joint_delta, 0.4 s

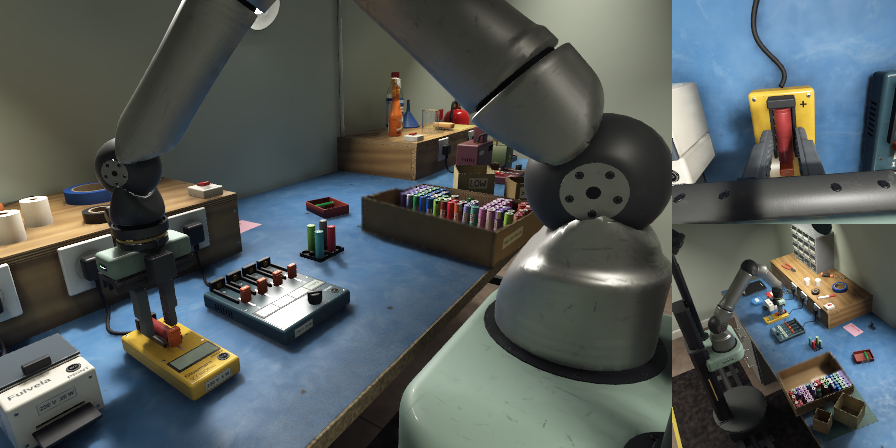R joints -8 42 18 103 -19 38 37, 520 193 811, 0 0 -100, 1 -100 0, 24. Torso joints 489. Base. Camera -16 445 1134, 60 -73 -33, -78 -62 -3

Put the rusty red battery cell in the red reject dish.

R498505497500498494502500
